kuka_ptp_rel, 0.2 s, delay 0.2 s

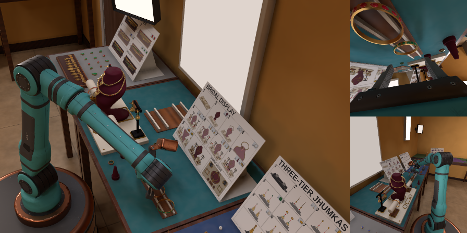R joints 37 7 109 36 101 -137, 550 -211 63, -6 76 -64, -100 -9 0, 82. Camera 473 -1267 1125, 12 79 -60, 99 -11 6

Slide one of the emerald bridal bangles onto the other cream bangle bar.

PTP_REL {A1 -0.02, A2 0.44, A3 0.99, A4 -0.10, A5 -1.19, A6 -0.83}
